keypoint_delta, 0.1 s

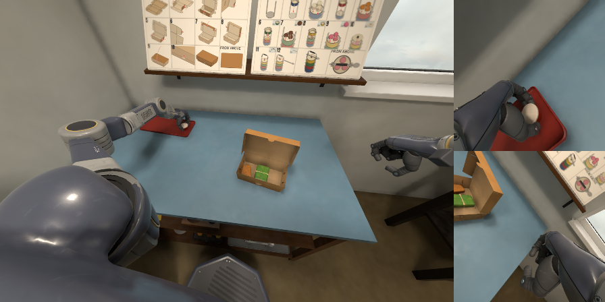R 459 362 268, 8 100 2, -18 0 98, 10, tips 17 29 106, 18 65 108, 6 43 74, -10 40 66, -21 39 59. L -241 548 687, 3 100 8, -36 9 -93, 33, tips 15 -19 124, 24 -66 125, 6 -68 125, -10 -40 59, -21 -40 54. Base. Head 27 48. Camera 574, 0 74 67, 100 0 0

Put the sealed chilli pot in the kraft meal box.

R500500500499500504501500496t501501500i500499499m500500500r500500500l500500500 L500488499505499514494502487t500491499i499504499m500504499r500499498l500500499 B500500500 E499500
